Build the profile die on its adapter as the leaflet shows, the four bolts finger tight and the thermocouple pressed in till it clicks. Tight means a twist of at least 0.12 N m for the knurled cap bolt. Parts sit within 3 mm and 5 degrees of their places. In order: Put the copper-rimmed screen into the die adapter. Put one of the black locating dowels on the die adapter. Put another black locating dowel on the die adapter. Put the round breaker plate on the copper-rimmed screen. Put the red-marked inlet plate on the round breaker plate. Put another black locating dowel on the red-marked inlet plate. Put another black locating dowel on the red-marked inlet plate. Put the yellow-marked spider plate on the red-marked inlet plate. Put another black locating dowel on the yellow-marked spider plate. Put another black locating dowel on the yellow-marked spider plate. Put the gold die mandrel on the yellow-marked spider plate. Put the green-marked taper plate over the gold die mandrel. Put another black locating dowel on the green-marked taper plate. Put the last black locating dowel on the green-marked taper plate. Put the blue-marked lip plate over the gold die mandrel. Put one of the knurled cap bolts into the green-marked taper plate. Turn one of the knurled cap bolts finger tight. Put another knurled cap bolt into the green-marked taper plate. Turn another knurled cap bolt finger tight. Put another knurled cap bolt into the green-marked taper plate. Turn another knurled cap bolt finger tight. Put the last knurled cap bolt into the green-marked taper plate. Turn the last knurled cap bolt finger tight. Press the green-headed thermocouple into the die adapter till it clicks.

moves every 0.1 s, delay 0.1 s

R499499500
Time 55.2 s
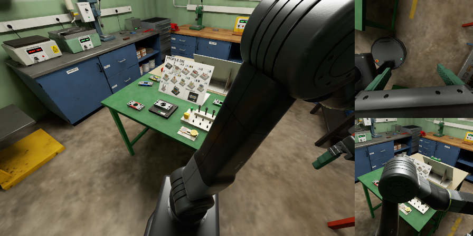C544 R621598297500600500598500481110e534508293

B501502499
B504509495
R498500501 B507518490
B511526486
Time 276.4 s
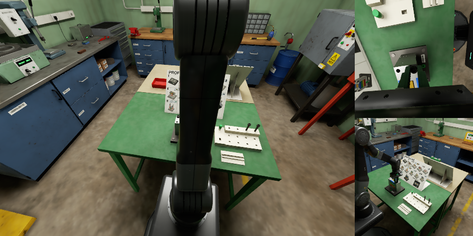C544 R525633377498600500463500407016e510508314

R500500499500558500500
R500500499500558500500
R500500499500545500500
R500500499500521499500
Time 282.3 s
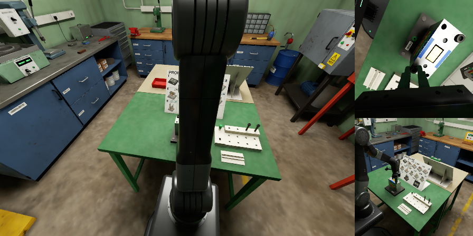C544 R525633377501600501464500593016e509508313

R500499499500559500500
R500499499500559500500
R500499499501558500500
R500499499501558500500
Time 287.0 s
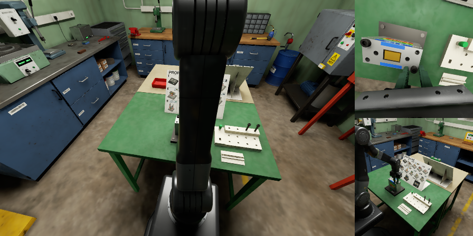C544 R525633377500600499599500511024e509509314

R500500500500441500500
R500499499500441500500
R500499499500442500500
R500500500500442500500
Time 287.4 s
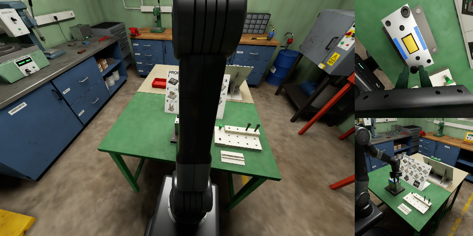C544 R525633377501600499544500590024e509509314

R500500500500442500500
R500500500500442500500
R500499499500442500500
R500499499500442500500
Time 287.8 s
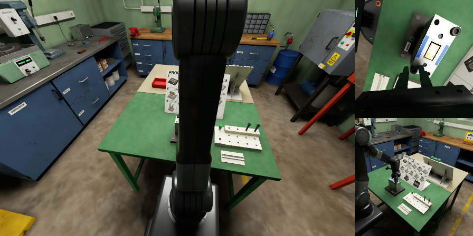C544 R525633377501600501458500591024e509509314

R500500500500442500500
R500500500500455500500
R500500499500478500500
hold
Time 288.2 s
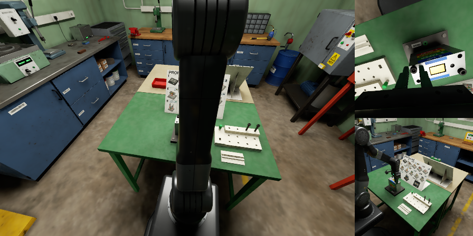C544 R525633377501600502405500533024e509508313

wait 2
R500499500500500500489
hold
R500500499
hold
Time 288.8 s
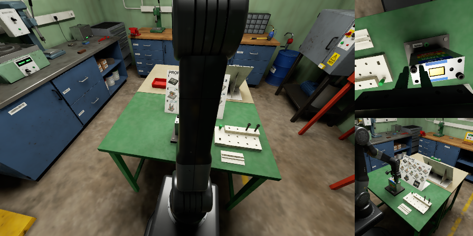C544 R525633377501600502404500528024e509508313

hold
hold
R500500500500514500500
R500500500500537500500
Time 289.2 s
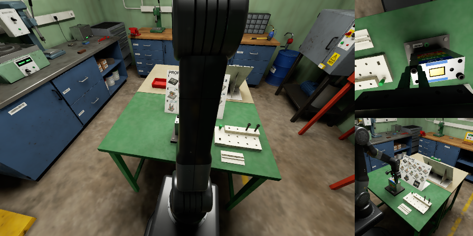C544 R525633377501600502405500530016e509508313

R500500500500553500500
R500500499500558500500
R500500499501558500500
R500500499501558500500
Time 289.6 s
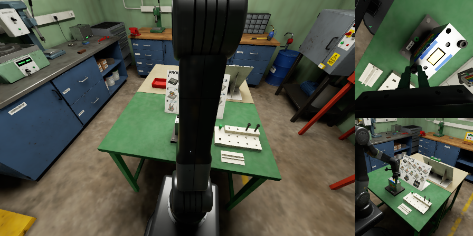C544 R525633377501600500445500583016e509509314

R500500499500558500500
R500500499500558500500
R500500499500559500500
R500500499500559500500
